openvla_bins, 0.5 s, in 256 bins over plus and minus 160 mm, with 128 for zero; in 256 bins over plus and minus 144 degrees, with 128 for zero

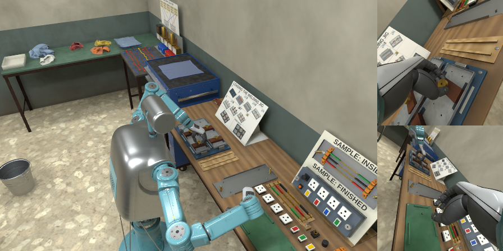R 255 346 1245, 9 64 76, 19 -76 62, 22, tips 15 29 124, 22 65 125, 4 65 125. L 68 105 1822, 4 80 60, -100 3 3, 18, tips 15 -30 124, 24 -62 124, 7 -63 125. Base. Camera 1198, -4 -82 -57

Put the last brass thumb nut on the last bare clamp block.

128 128 128 128 128 128 59 128 128 128 128 128 128 128 128 128 128 128 128 130 155 147 8 128 128 128 128 128 128 128 128 128 128 128 128
